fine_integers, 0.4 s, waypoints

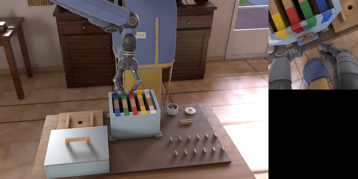R 575 -187 129, 30 -10 -95, -42 -91 -4, 41, tips 0 -32 176, 15 32 178, -15 31 178. Base. Camera 1802 -282 893, -84 9 -53, 11 99 -1
57544,-18670,12939,29962,-6741,4889,4135,0,-3250,17622,1517,3193,17804,-1517,3078,17767,0,0,0

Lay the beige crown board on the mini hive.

57416,-19493,12933,30031,-6473,4850,4837,0,-3807,17628,1517,3680,17803,-1517,3643,17768,-5,-4,-3
